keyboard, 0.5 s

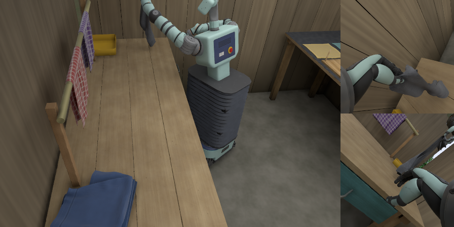R 103 1030 2091, -42 91 -7, -90 -42 -13, 40, tips 13 13 104, 18 66 105, 4 66 105. L -157 725 2117, 1 100 0, -24 1 -97, 1, tips 11 -30 106, 18 -43 106, 4 -44 106. Base. Camera 1893, 2 66 75, 100 -4 0

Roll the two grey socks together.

L> a5 f7 s14 e10 x1
